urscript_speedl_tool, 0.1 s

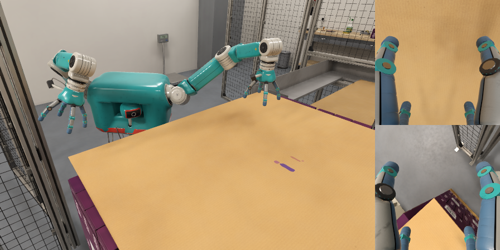R -435 408 752, -39 88 -25, 71 47 53, 126, tips 0 -73 123, 72 0 123, 0 72 123, -73 0 123. L 333 405 992, 0 100 0, -99 0 11, 126, tips 0 73 123, 73 0 123, 0 -72 123, -73 0 123. Camera 1555, 0 49 87, 100 -1 0

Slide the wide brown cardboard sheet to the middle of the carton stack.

halt
